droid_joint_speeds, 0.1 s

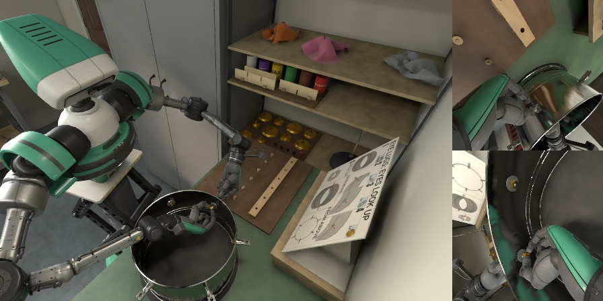R joints 67 65 -88 122 51 -19 159, 464 -40 112, 23 97 -1, 57 -14 -81, 2, tips 17 34 106, 18 57 108, 6 45 62, -10 42 56, -22 42 51. L joints 54 40 -56 89 108 -67 101, 482 10 115, -24 -97 0, -21 5 98, 0, tips 15 -38 124, 16 -53 125, 6 -45 63, -10 -43 56, -22 -42 51. Torso joints 345. Base. Camera 671 -489 833, -24 69 -68, 94 33 0

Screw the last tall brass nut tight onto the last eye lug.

[-0.15, -0.02, 0.18, 0.00, 0.04, -0.06, -0.08, 1.00, 0.000, 0.000, 0.000, 0.000, 0.000, 0.000, 0.000, 0.000, 0.000, 0.000, 0.000, 0.000, 0.000, 0.000, 0.000, 0.00, 0.00, 0.00, 0.01, 0.00, 0.00, 0.01, 1.00, 0.000, 0.000, 0.000, 0.000, 0.000, 0.000, 0.000, 0.000, 0.000, 0.000, 0.000, 0.000, 0.000, 0.000, 0.000, -0.003, 0.000, 0.000, 0.00]
